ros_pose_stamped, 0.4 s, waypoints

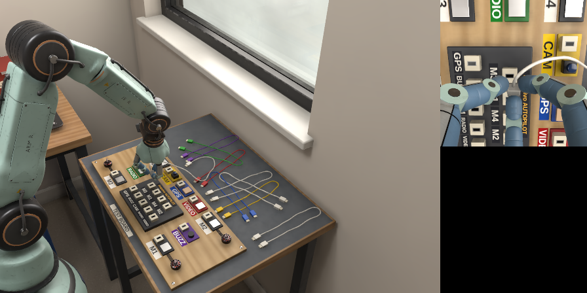R 382 -11 93, 9 25 -97, 63 -76 -14, 13, tips 0 -14 146, 13 7 146, -13 8 145. Base. Camera -279 -744 934, 64 46 -61, 58 -81 0
pose: {position: {x: 0.3816, y: -0.0110, z: 0.0932}, orientation: {x: -0.935, y: -0.330, z: -0.084, w: 0.102}}
gripper: {position: 0.0133}
thumb: {thumb_x: 0.0000, thumb_y: -0.0145, thumb_z: 0.1463}
index: {index_x: 0.0128, index_y: 0.0071, index_z: 0.1464}
middle: {middle_x: -0.0127, middle_y: 0.0075, middle_z: 0.1454}
base: {forward: 0.0000, left: 0.0000, turn_left: 0.000}

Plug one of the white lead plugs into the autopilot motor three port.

pose: {position: {x: 0.3835, y: 0.0078, z: 0.0621}, orientation: {x: -0.932, y: -0.329, z: -0.095, w: 0.116}}
gripper: {position: 0.0000}
thumb: {thumb_x: 0.0000, thumb_y: -0.0070, thumb_z: 0.1428}
index: {index_x: 0.0067, index_y: -0.0010, index_z: 0.1423}
middle: {middle_x: -0.0091, middle_y: 0.0054, middle_z: 0.1436}
base: {forward: -0.0001, left: 0.0000, turn_left: 0.000}
